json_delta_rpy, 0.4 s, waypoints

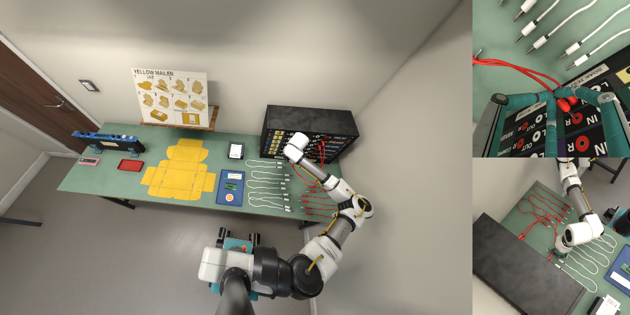R 641 -282 951, 23 -20 -95, 90 43 13, 0, tips 0 -3 199, 10 6 199, -4 2 201. Base. Camera 75 2 1861, 50 8 -86, 16 -99 0

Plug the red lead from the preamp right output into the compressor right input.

{"arm": {"position": {"x": 5.4, "y": -0.3, "z": 0.5}, "rotation": {"roll": -0.2, "pitch": 0.2, "yaw": 0.0}, "grip": 0.23, "thumb": {"thumb_x": 0.0, "thumb_y": 25.7, "thumb_z": -12.0}, "index": {"index_x": -28.3, "index_y": -16.9, "index_z": -14.4}, "middle": {"middle_x": 33.8, "middle_y": -19.4, "middle_z": -19.4}}, "base": {"forward": -0.3, "left": -0.3, "turn_left": 0.0}}
